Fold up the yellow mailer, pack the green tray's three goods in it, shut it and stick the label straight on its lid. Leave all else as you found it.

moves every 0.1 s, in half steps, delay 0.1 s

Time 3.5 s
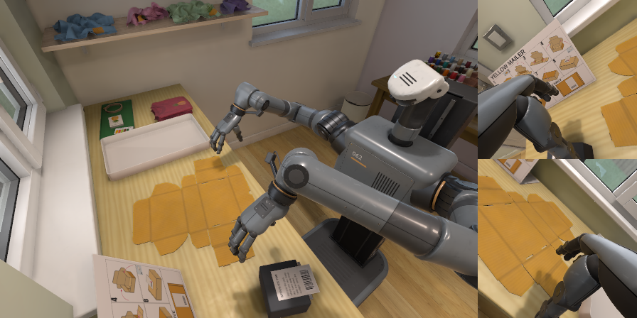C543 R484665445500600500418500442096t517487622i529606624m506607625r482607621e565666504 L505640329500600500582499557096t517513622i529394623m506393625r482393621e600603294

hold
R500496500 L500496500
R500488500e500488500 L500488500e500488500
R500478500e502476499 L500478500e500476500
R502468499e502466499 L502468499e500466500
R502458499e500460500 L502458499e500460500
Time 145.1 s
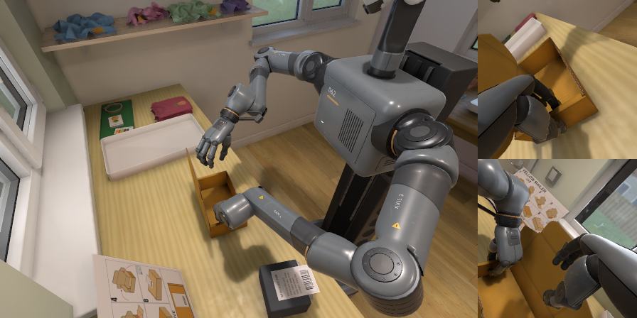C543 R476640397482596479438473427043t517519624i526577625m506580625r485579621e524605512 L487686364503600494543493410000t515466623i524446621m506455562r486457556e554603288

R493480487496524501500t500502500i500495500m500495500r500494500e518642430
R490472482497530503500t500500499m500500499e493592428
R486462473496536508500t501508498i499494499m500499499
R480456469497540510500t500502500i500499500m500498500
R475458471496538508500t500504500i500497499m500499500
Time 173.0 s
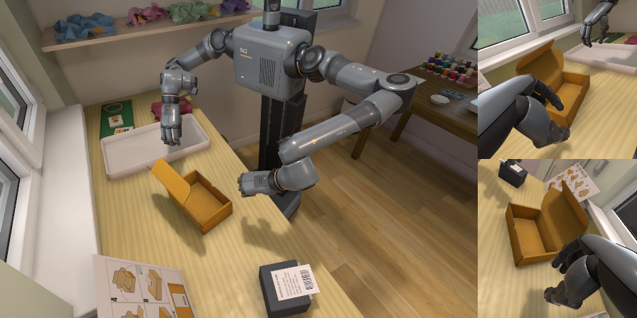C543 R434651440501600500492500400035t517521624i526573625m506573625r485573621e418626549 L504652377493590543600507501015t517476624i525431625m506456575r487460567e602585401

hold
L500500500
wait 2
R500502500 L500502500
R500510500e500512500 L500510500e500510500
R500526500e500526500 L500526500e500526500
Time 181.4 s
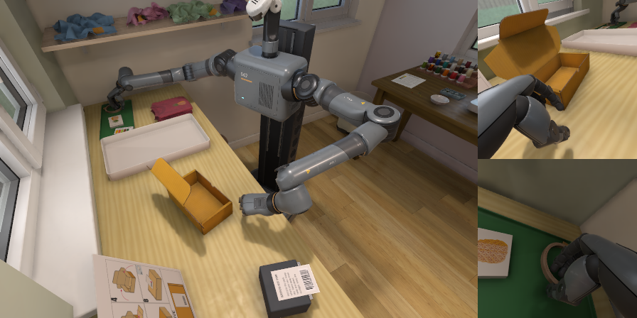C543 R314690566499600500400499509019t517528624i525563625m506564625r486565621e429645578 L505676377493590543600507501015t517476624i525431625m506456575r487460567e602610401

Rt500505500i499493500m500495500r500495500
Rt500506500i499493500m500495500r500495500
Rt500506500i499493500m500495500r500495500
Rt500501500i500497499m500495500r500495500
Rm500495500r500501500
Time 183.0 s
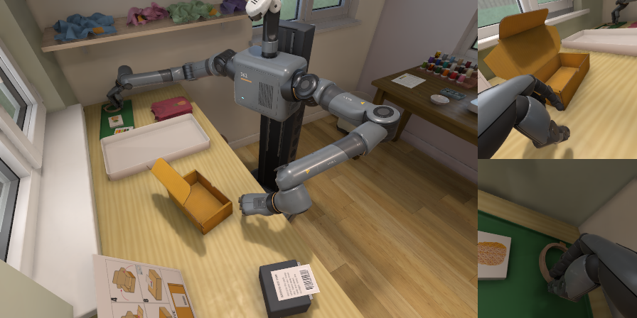C543 R315687566499600500400499509003t516533624i524553625m506552623r486558621e429644579 L505676377493590543600507501015t517476624i525431625m506456575r487460567e602610401

R504460494
R503486497
hold
hold
R521482469500486500500
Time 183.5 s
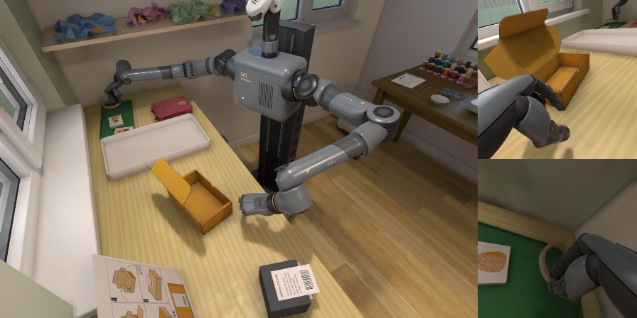C543 R316680564499600500400499509003t516533624i524553625m506552623r486558621e429642580 L505676377493590543600507501015t517476624i525431625m506456575r487460567e602610401

R543462436500472500500e523494528
R553456424500468500500
R555458421500468500500
R556466419497466499500
R560474417499464498500
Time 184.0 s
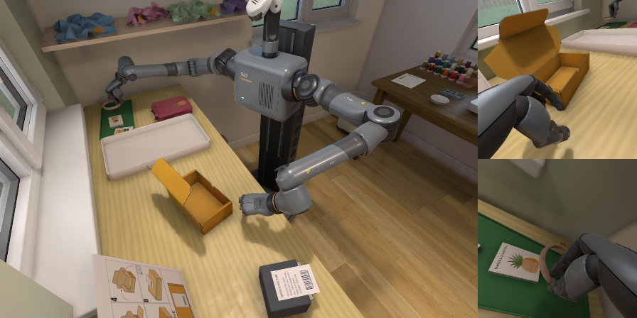C543 R327671547499600500401499484003t516533624i524553625m506552623r486558621e433641586 L505676377493590543600507501015t517476624i525431625m506456575r487460567e602610401

R563480416499462498500
R568486412499460498500e512500511
R570490409499458498500
R570494409499458498500
R568496410499460498500
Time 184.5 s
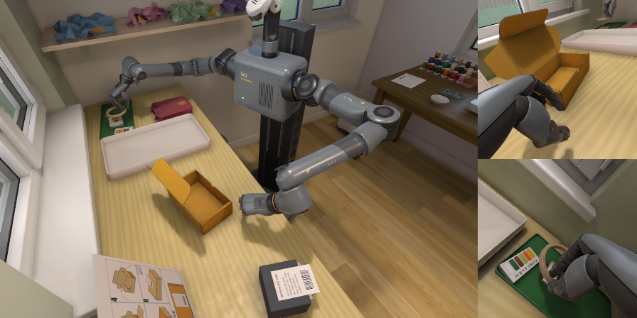C543 R345667524499600500413500450003t516533624i524553625m506552623r486558621e437642588 L505676377493590543600507501015t517476624i525431625m506456575r487460567e602610401

R567494408497460499500
R566494406497458499500
R566494406500458500500
R567494408500460500500e478488487
R568494410499460498500
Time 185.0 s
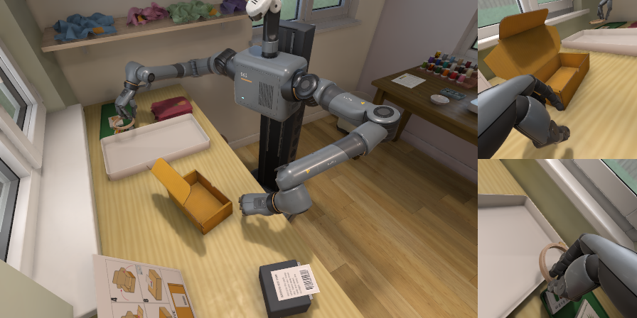C543 R364666500500600501438500422003t516533624i524553625m506552623r486558621e435642586 L505676377493590543600507501015t517476624i525431625m506456575r487460567e602610401

R569496414499460498500t505523492i499490496
R572494415497460499500
R574496416497462499500
R577496417500462500500
R579496419500462500500
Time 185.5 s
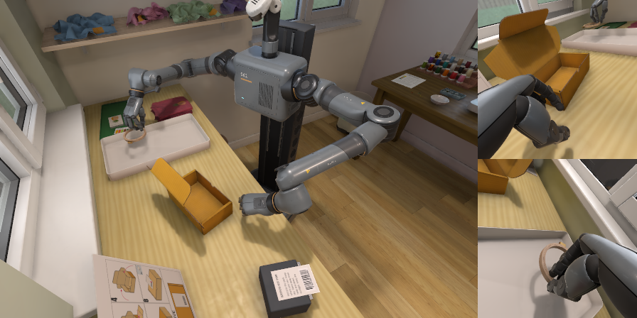C543 R381665479500600500467501406003t516533624i524553625m506552623r486558621e427639580 L505676377493590543600507501015t517476624i525431625m506456575r487460567e602610401

R582498420497462499500
R583498424497464499500
R586498425497464499500
R586498425499462498500
R585500423499462498500
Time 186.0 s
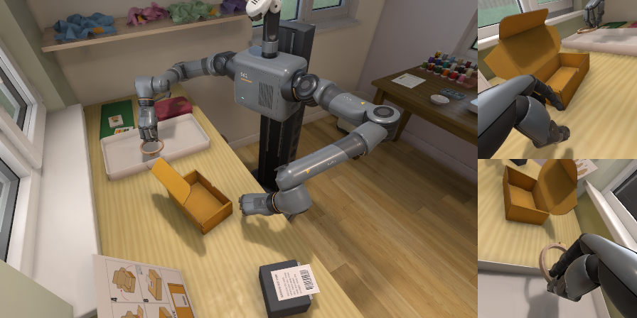C543 R405665457500600501504501400003t516533624i524553625m506552623r486558621e419639568 L505676377493590543600507501015t517476624i525431625m506456575r487460567e602610401

R582500420498464501500
R579500419498466501500
R577500417499468498500
R574502414499472498500
R571502413497474499500
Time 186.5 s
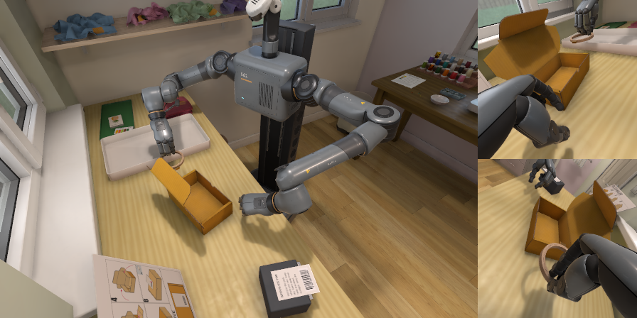C543 R427665436500600501535501406003t516533624i524553625m506552623r486558621e413643545 L505676377493590543600507501015t517476624i525431625m506456575r487460567e602610401

R567502413498476501500
R564502411498476501500
R565502409497474499500
R565502409499474498500
R561502415500476500500
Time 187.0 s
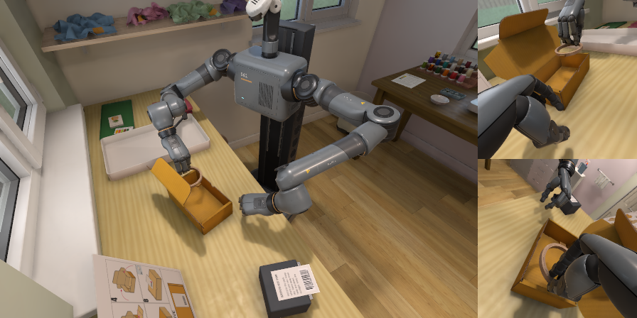C543 R443666414500600501555501416003t516533624i524553625m506552623r486558621e415645516 L505676377493590543600507501015t517476624i525431625m506456575r487460567e602610401

R538500446498486501500
hold
hold
Rm500500501r500496498
R498500501
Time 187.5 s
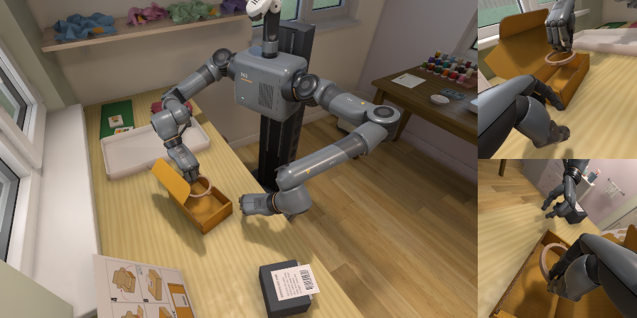C543 R451666402500600501564501423003t516533624i524553625m506552623r486558621e419643502 L505676377493590543600507501015t517476624i525431625m506456575r487460567e602610401

hold
R499500498
R497500499
hold
hold
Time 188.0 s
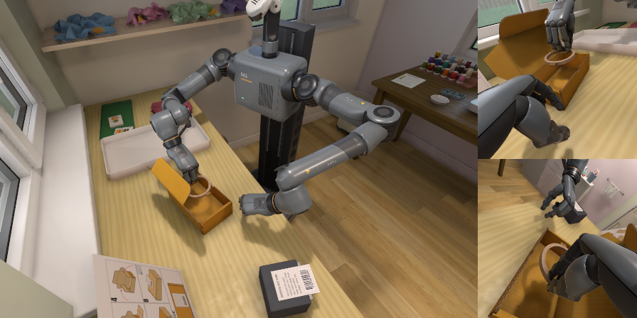C543 R451666402500600501563500423004t517533624i524553625m506553624r487557621e419643502 L505676377493590543600507501015t517476624i525431625m506456575r487460567e602610401

hold
R497518492498500501500i499490496m500499499r500498499
R493540487497498503500
R495560491
R499570496498500501500
R500574500
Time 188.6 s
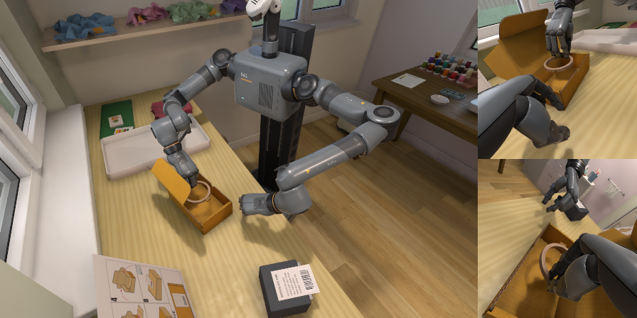C543 R450674400499600499564500423003t516533624i524553625m506552623r486557621e420646502 L505676377493590543600507501015t517476624i525431625m506456575r487460567e602610401

R501572502
R501554502
R500534500
R500516500
hold
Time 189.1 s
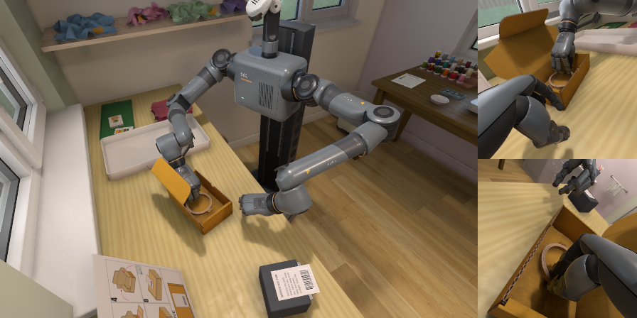C543 R450689400499600499564500423003t516533624i524553625m506552623r486558621e423652505 L505676377493590543600507501015t517476624i525431625m506456575r487460567e602610401

hold
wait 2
R501498502
R499498503
hold
hold
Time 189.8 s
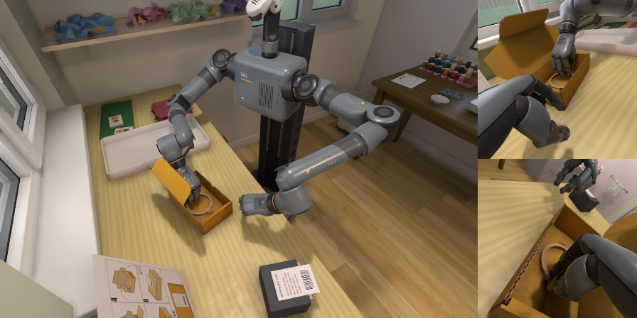C543 R450690400499600499564500423003t516533624i524553625m506552623r486558621e423652505 L505676377493590543600507501015t517476624i525431625m506456575r487460567e602610401

hold
R500502500
hold
R502502499
hold
hold
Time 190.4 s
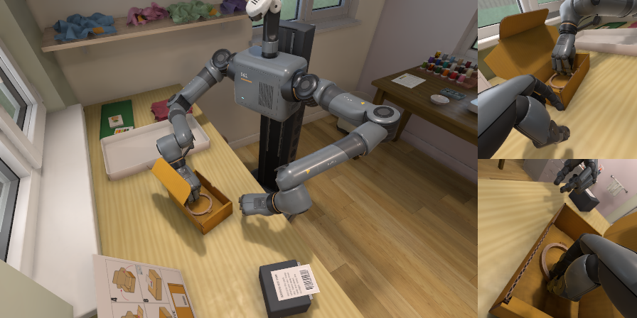C543 R450691400499600499564500423003t516533624i524553625m506552623r486557621e423652505 L505676377493590543600507501015t517476624i525431625m506456575r487460567e602610401

hold
R499502503
R499504503
R500504500
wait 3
Rt502512497i500496499r500499500
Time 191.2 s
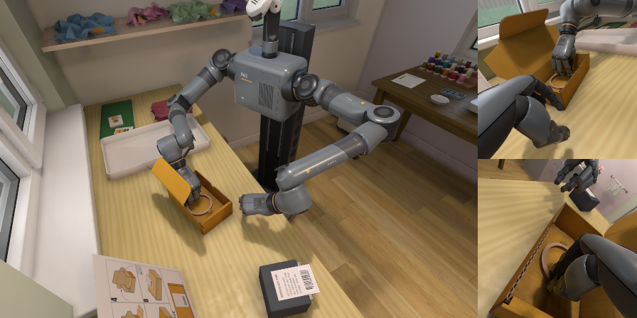C543 R450691400499600499564500423004t516533624i524553625m506552623r486557621e423652505 L505676377493590543600507501015t517476624i525431625m506456575r487460567e602610401

Rt499500500i500501500m500500501r500500501
Rt500499500m500501500r500501500
Rt500498500i500501501m500502500r500502500
Rt501499500i500503501m500503500r500503500
Rt501498500i500505501m500504500r500504500
Rt501493499i501507498m500509500r499508500
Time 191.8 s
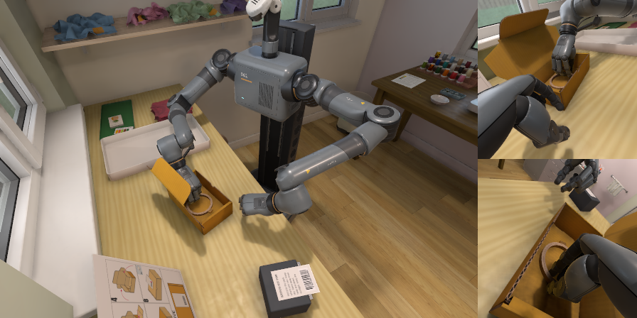C543 R450691400499600499564500423009t516530625i524555626m506555624r486560621e423652505 L505676377493590543600507501015t517476624i525431625m506456575r487460567e602610401

Rt501491499i502516498m500510501r499510500
Rt500495499i502515497r499507500
Rt500501500i501511498m500504501r500502500
Rt500503500i500501500r500498500
Rt500504500i500496501r500497500
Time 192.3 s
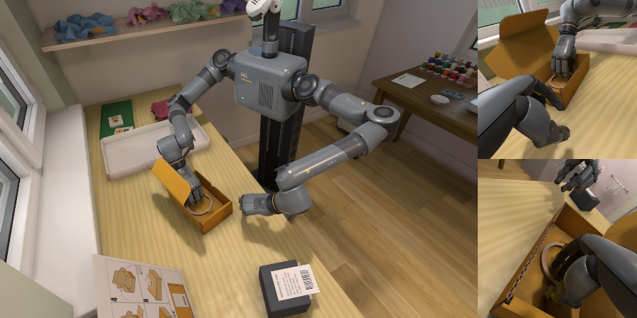C543 R450691400499600499564500423028t517523624i526570624m506565625r485569621e423652505 L505676377493590543600507501015t517476624i525431625m506456575r487460567e602610401

hold
hold
Rt500502500
hold
hold
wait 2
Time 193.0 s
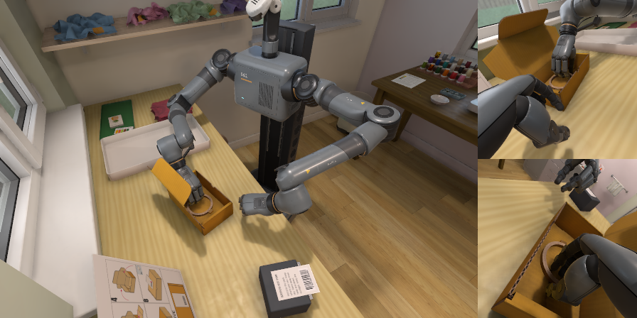C543 R450691400499600499564500423022t517527624i525566625m506566625r486566621e423652505 L505676377493590543600507501015t517476624i525431625m506456575r487460567e602610401

hold
Rt500499500
R500502500
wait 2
R501474502t500499500
R501446504
R503432503t499500500
R503436503t500501500
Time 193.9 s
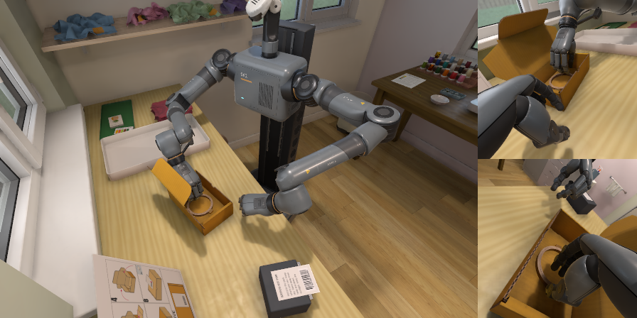C543 R450684401499600499564500423023t517526624i525566625m506566625r486566621e422651505 L505676377493590543600507501015t517476624i525431625m506456575r487460567e602610401

R503434501
R503440503
R501462504
R501486502
hold
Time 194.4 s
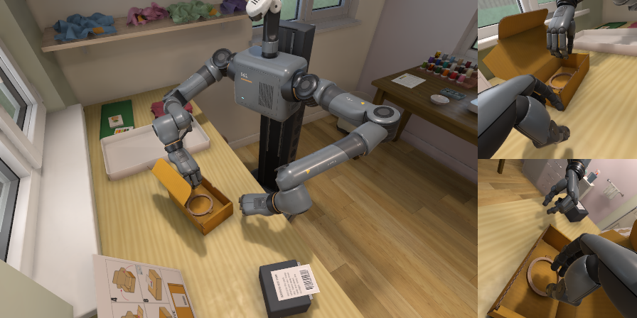C543 R451671401499600499564500423022t517527624i525566625m506566625r486566621e420646503 L505676377493590543600507501015t517476624i525431625m506456575r487460567e602610401

hold
R477484531501512497500t500497500i500503500m500503500r500503500
R451470566503524497500t500491500i501508500m500509500r499509500
R430476589503528497500t500486500i501513500m500514500r499511500
R420490592501528497500t500483500i502516500m500517500r499512501
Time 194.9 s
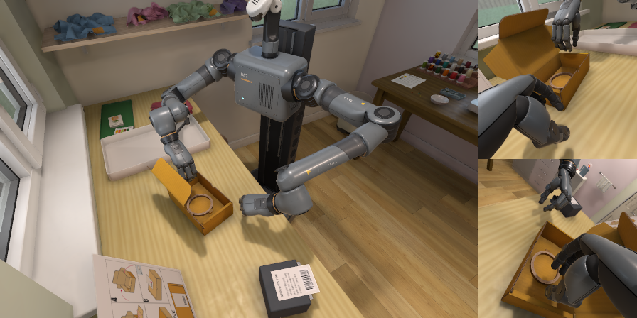C543 R444666410500600500555500416033t517522624i526572625m506571625r485572621e417645510 L505677377493590543600507501015t517476624i525431625m506456575r487460567e602610401

R416500592502528499500t500482500i502517500m500516500r499515501
R413500588502528499500t500482500i502517500m500517500r499516500
R411500585502528499500t500486500i501515500m500515500r499516499
R409500583501530502500t500490500i501509500r499512499
R405502580501532502500
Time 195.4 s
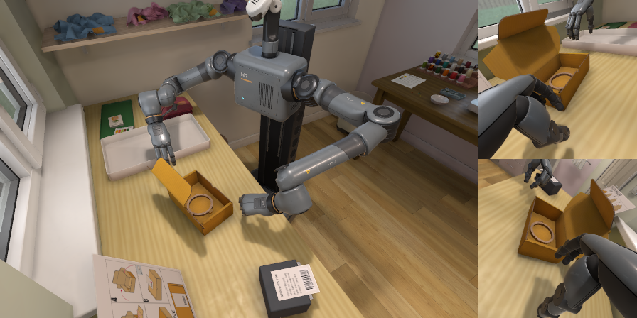C543 R422666434501600500531500405085t517496624i528598625m506597625r483595621e413645539 L505676377493590543600507501015t517476624i525431625m506456575r487460567e602610401

R403502579502532499500
R402502577502532499500
R402502575503532501500
R402504577503534501500
R405504578500532500500
